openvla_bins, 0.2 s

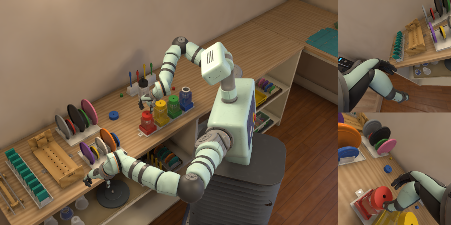R -115 -15 1810, 0 74 67, -80 -41 45, 43, tips 13 11 104, 20 66 106, 5 67 105. L -277 285 1400, 0 73 68, 99 11 -12, 60, tips 13 -3 104, 20 -75 105, 6 -76 105. Base. Camera 1361, 0 -73 -68

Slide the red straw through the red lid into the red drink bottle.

122 99 139 128 135 135 108 127 130 128 128 126 127 128 126 127 128 128 128 128 128 128 191 128 128 128 128 128 128 128 128 128 128 128 128
